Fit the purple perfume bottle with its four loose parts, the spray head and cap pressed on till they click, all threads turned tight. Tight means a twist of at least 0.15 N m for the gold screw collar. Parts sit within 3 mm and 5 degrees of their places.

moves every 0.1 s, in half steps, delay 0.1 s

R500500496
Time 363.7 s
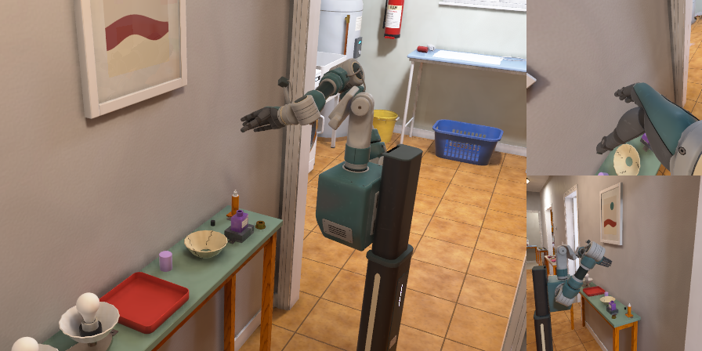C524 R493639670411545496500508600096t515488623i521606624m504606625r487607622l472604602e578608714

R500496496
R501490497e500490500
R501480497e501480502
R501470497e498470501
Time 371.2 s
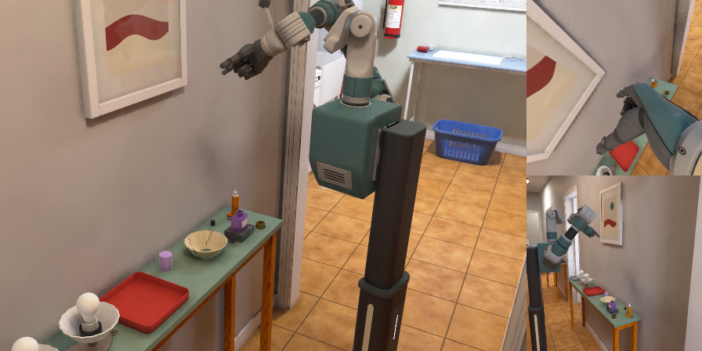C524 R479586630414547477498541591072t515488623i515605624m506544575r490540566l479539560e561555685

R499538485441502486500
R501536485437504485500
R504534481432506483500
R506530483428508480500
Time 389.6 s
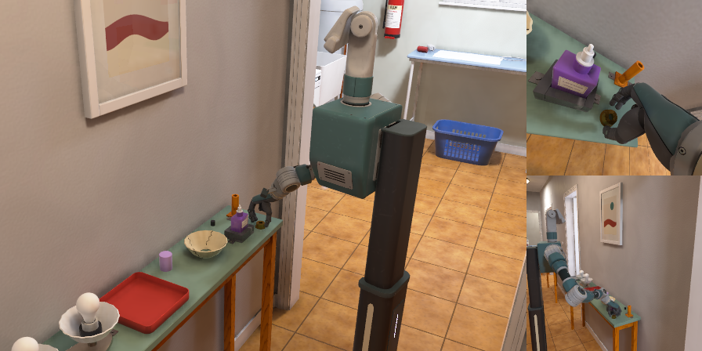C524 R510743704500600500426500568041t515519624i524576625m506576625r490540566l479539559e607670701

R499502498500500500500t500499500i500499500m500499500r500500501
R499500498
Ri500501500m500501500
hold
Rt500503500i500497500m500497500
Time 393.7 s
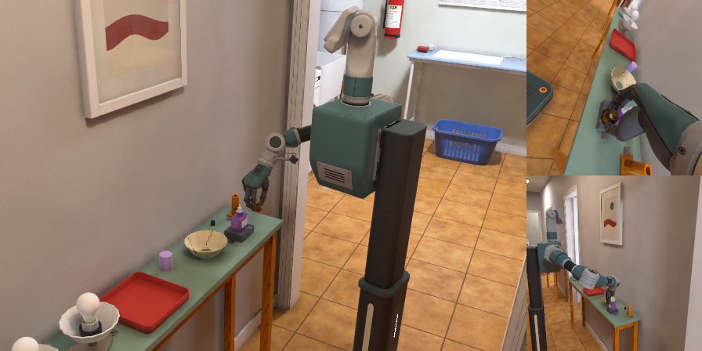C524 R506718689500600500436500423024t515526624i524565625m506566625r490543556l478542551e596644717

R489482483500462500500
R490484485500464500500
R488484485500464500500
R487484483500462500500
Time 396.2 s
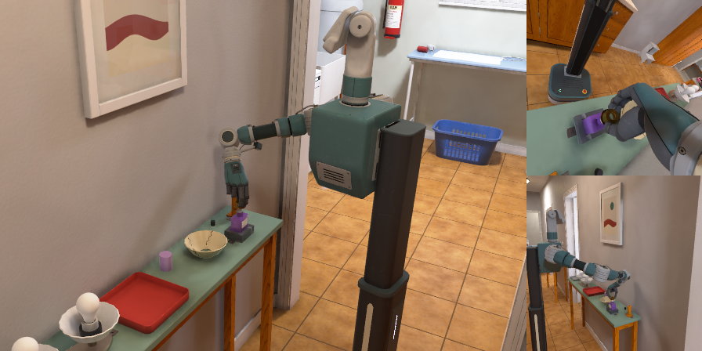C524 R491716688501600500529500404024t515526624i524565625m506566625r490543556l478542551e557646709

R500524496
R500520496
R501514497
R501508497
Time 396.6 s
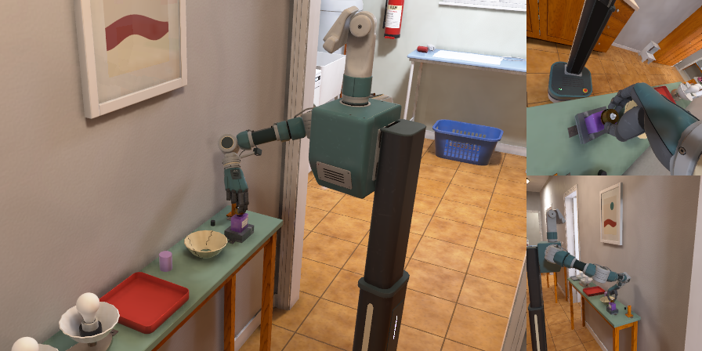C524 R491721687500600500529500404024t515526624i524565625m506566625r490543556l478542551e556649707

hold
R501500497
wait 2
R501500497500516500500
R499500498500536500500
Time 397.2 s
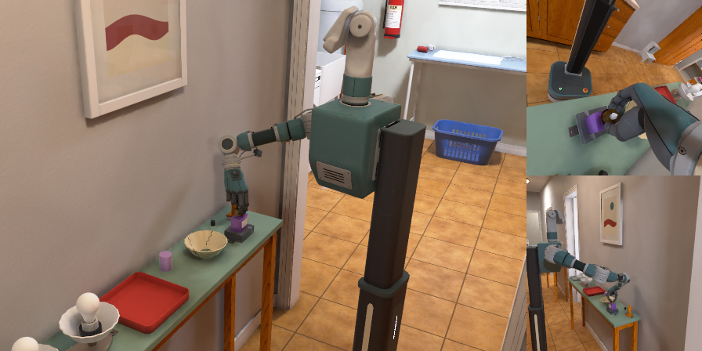C524 R491722687500600500529500404024t515526624i524565625m506566625r490543556l478542551e556649707

R499500498500566500500
R500500496500594500500e583504528
R501500497500608500500
R499502498500608500500
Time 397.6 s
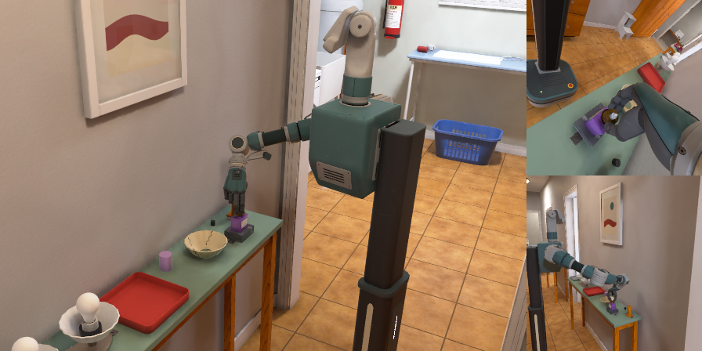C524 R491722687501600500474500404024t515526624i524565625m507566625r490543556l478542551e573650713

R499500498500596500500
R499502498502582499500e548480514
R499502498502574499500i499493498m499491496
R501502497500572500500e538510498
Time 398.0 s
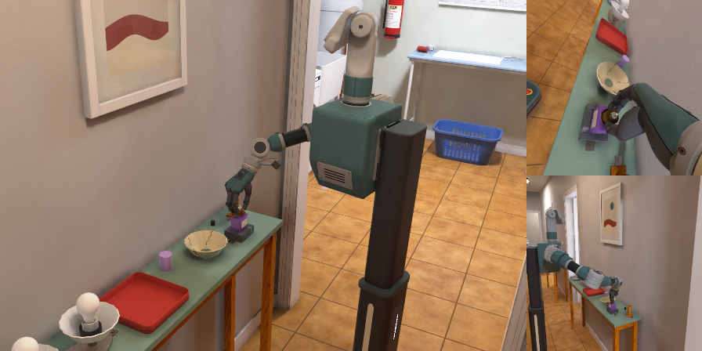C524 R491722687501600500423501436024t515526624i524565625m507566625r490543556l478542551e583648715

R500502496498570501500e543546484
R500500496500572500500e542570469
R499500496502582499500e535596450
R499500498502594499500e522606434
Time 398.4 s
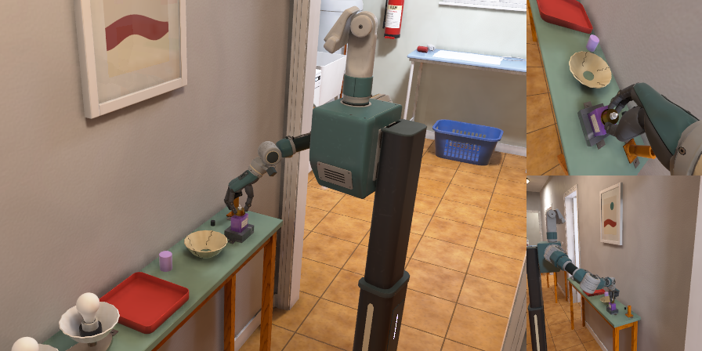C524 R491722687500600499402500483024t515526624i524565625m506566624r490543556l478542551e591655712

R500500500502604499500
R500502500502610499500
R500502500502612499500
R500500500501612497500
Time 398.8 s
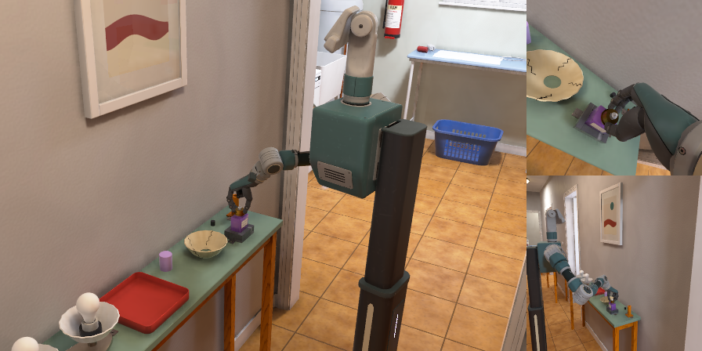C524 R491722687500600500415500553024t515526624i524565625m506566624r490543556l478542551e591675699

R500502500501612497500e419554428
R502502499501610497500
R503500497501578497500
R502502495500534496500m500492498
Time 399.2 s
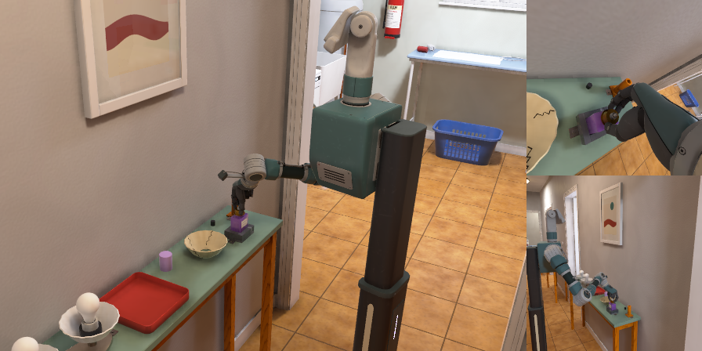C524 R491722688499600500480500598024t515526624i524565625m506565624r490543556l478542551e576687684

R503500497
hold
hold
hold
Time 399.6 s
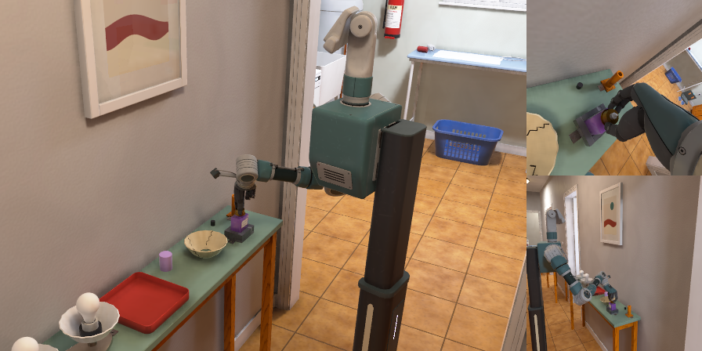C524 R491722688500600500495500600024t515526624i524565625m506566625r490543556l478542551e572688680

Rt501508498i500497499m500496498
Rt500499500i500501500m500501500
R499500498500494500500
R499500498500482500500t500499500i500502500m500502500
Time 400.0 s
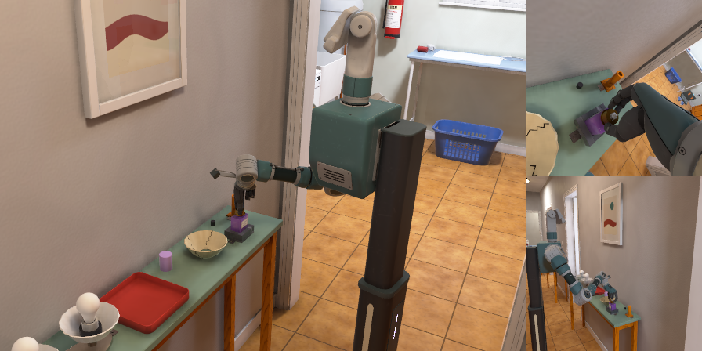C524 R491722688500600500494500600027t515524624i524566625m506566625r490543556l478542551e572688680

R502500499500450500500t500499500i500502500m500502500e541482540
R502500499501416502500t500497500i500504500m500503500
R501498497501400502500t500496500i500505500m500505500r500499502l500499501
R500498496498396501500r500498506l501498505e572444571
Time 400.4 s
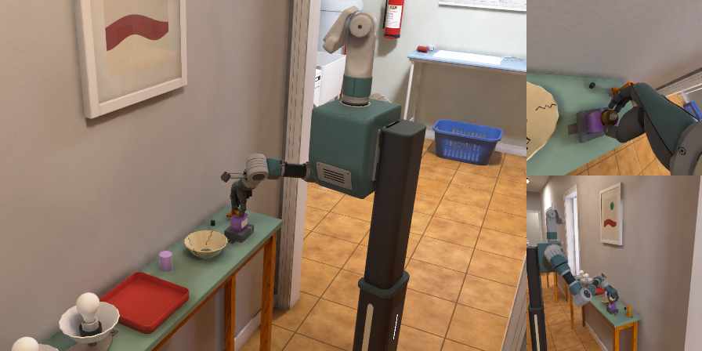C524 R491722688501600501444500583034t515521624i524570625m506570625r490543556l478541551e584682691

R498498494498396501500t500499500r500499504l500499504
R499498496499396503500t500501500i500501500r500497504l500499503
R500498496499396503500r500498504l500500502
R500496496499400503500e509420558
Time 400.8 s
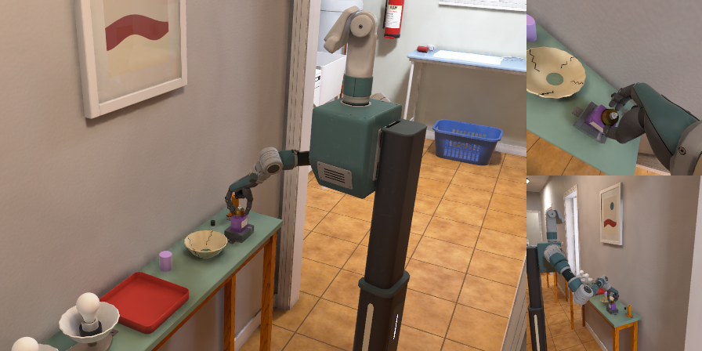C524 R491723688501600500405501530037t515520624i524572625m506573625r490540562l478540556e593672701

R499496496499408503500l501500502
R498496501499416503500r500500502
R499496498498420501500r500501502l500500502
R499496498498420501500
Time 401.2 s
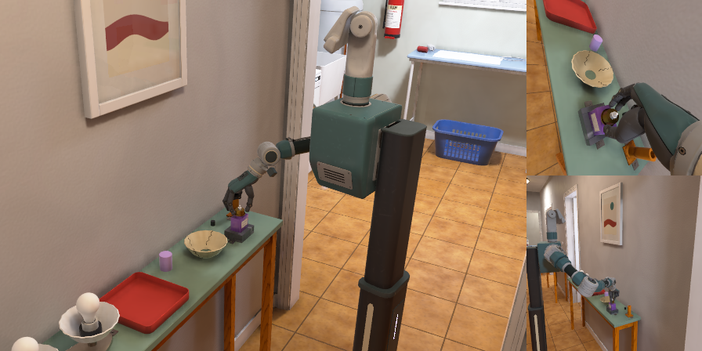C524 R491723688501600501409501459037t515521624i524572625m506573625r490540565l479540558e590657712

R499496496499416503500
R500498496499408503500l501499501
R500498494498402501500
R500498494500398500500
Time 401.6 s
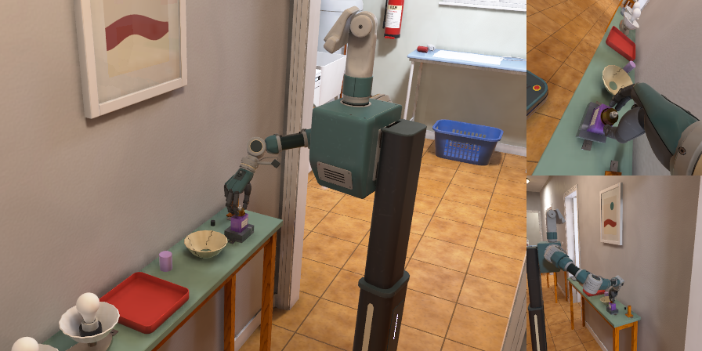C524 R491722687501600500446500416037t515521624i524572625m506573625r490540566l479539559e582657711

R499496496501396502500
R501498497500396500500
R503500497500398500500e402476473
R501498497502430499500
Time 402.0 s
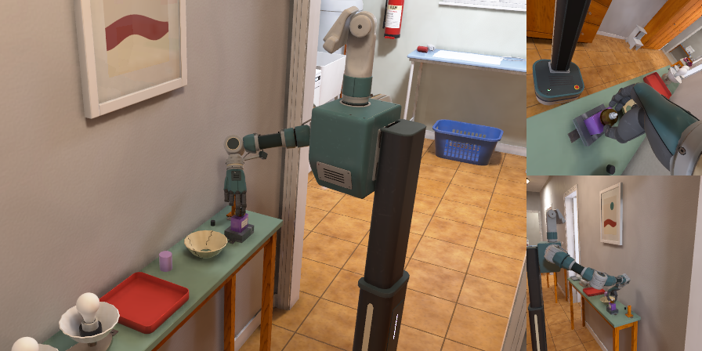C524 R491722687500600499519499402037t515521624i524572625m506573625r490540566l479539560e563656706

R500498500502470499500
R504500499
hold
Rt500502500i500499500m500499500
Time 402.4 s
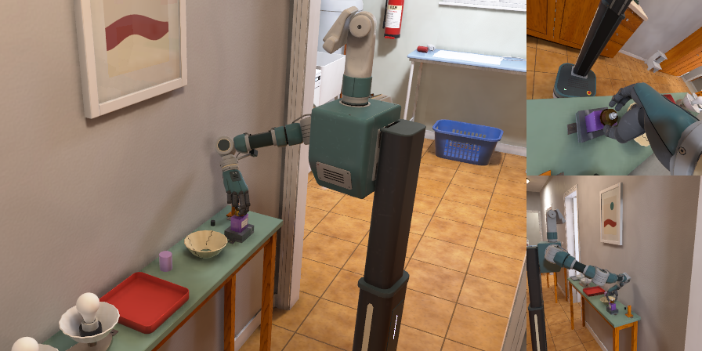C524 R491722687500600499540499408037t515521624i524572625m506573625r490540566l479539560e554653704

Rt500505500i500496500m500496500
R501500497t500505500
R502500499500502500500t500505500i500496500m500496500
Rt500499500i500496501m500496501
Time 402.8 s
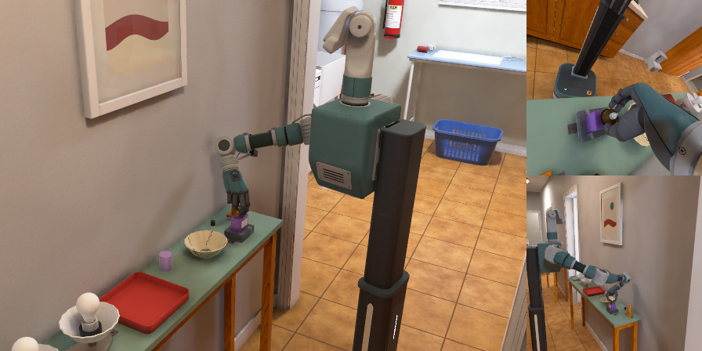C524 R491722687501600499540499408029t515524625i524569625m506569625r490540566l479539560e554653704

R501498497500502500500m500496501
R501498497502502499500i499495500m501500500
R501498497502504499500i499493499
R501500497500510500500t501505499i499497499m500497499
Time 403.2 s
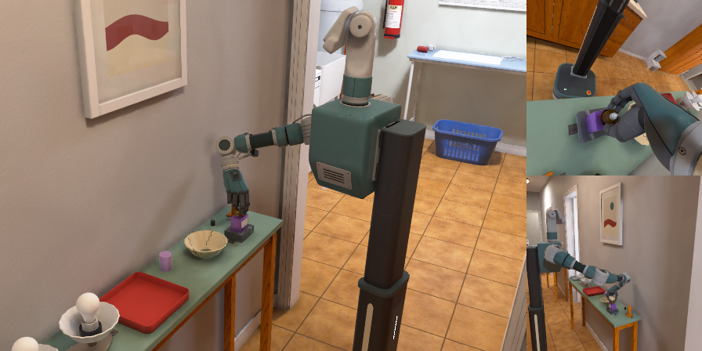C524 R491722687501600500538499408028t515523625i524565626m506567626r490540566l479539560e555653704

R499500498500542500500t501511498i499495498m499494498r500500498l500501498
R499500498500578500500t501512497m499493498r500500497l500500497e569506525
R501500497500598500500t501513497i499494498m500494498r500500497l501500497
R501500497500604500500t502514497i499493498m500493498r500500497l501500497
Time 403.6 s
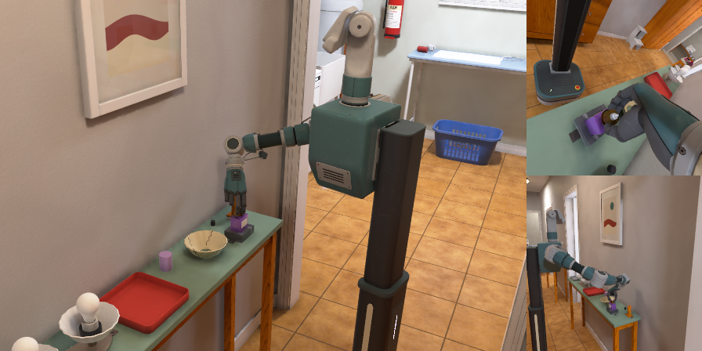C524 R491722687501600500500500400025t514525624i524564625m506565625r490540564l479539557e562655707

R499500498500606500500t502515497i499492498r500500497
R500500500502604499500t502516496i499491497m500491497r500500497l500500498e586492519
R499500498500598500500t502517496r500500497l500500498
R499500498501590502500l500500498e563514497
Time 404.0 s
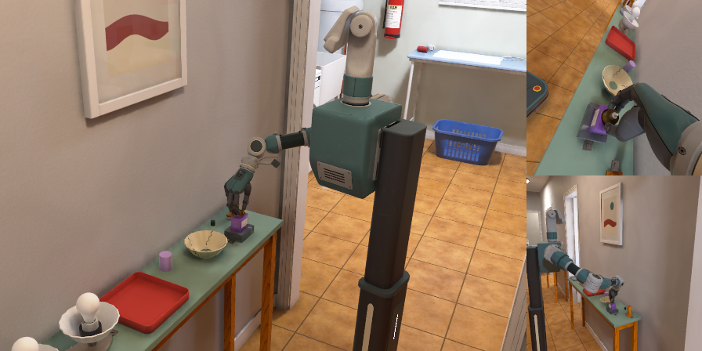C524 R491722688501600500431501428024t515525624i524564625m506565625r490540560l479539554e581655712

R500500496501586502500r500501497l500501498e557548476
R500500496500586500500e550574457
R499500498500588500500e539592438
R500500500502594499500i498491498r499501499l500501499e521590430
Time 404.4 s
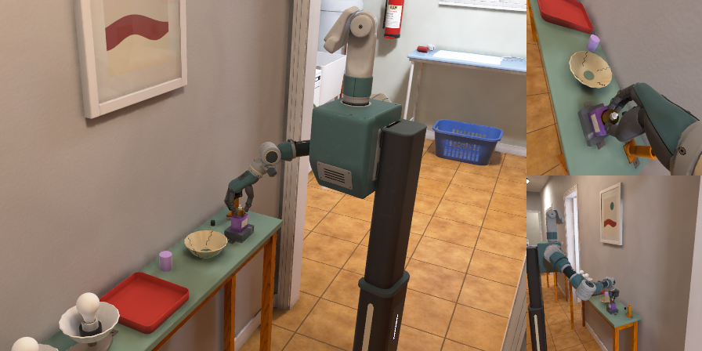C524 R491722687500600499400500491024t514525624i524564625m507565625r491541557l479540552e595668704

R500500500502600499500
R500500500502604499500
R500500500501606497500r500501499l500501499
R501500497501606497500
